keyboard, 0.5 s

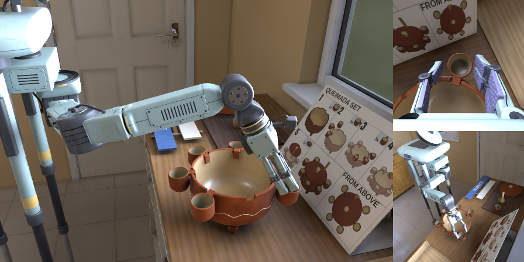R 217 474 667, 53 84 -9, -17 0 -99, 62. Base. Camera 629, 0 47 88, 100 -1 0

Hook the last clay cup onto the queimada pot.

> a3 r25 w66 q16 j1 z8
